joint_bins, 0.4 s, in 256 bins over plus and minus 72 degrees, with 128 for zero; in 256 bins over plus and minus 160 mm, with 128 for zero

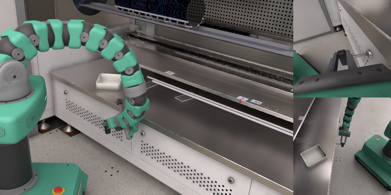R joints -44 30 21 18 46 23 12, 354 348 317, -55 66 -51, 77 64 1, 25. Torso joints 13. Camera 474 -1099 1135, 4 91 -42, 100 -3 4

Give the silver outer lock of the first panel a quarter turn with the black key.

127 123 128 134 126 115 126 0 128
